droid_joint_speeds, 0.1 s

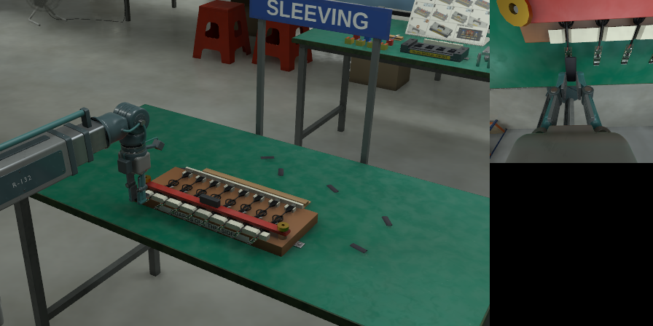R joints -26 94 33 33 0 -94 -7, 523 229 66, 0 0 -100, 54 -84 0, 16. Torso joints 546. Base. Camera 186 -1218 903, 37 81 -45, 91 -41 1

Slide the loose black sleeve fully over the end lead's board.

[-0.01, -0.09, -0.016, -0.016, 0.00, 0.09, 0.01, 0.87, 0.000, 0.000, 0.000, 0.00]
